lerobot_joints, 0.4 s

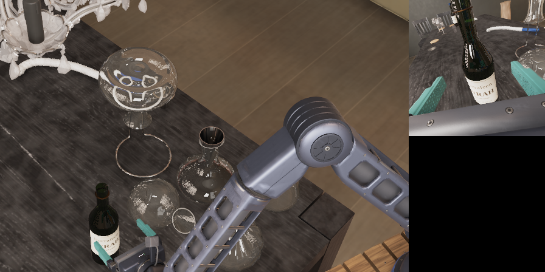R joints -53 44 23 107 68 -80 -35, 585 593 196, 97 9 -21, 9 -100 0, 110. Camera -244 977 1633, 53 -39 -75, -51 -86 8
{"j1.pos": -53.1, "j2.pos": 44.4, "j3.pos": 23.1, "j4.pos": 106.8, "j5.pos": 67.5, "j6.pos": -79.6, "j7.pos": -35.1, "grip.pos": 100}

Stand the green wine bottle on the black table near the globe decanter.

{"j1.pos": -53.2, "j2.pos": 44.0, "j3.pos": 23.2, "j4.pos": 107.0, "j5.pos": 67.9, "j6.pos": -79.7, "j7.pos": -35.4, "grip.pos": 100}
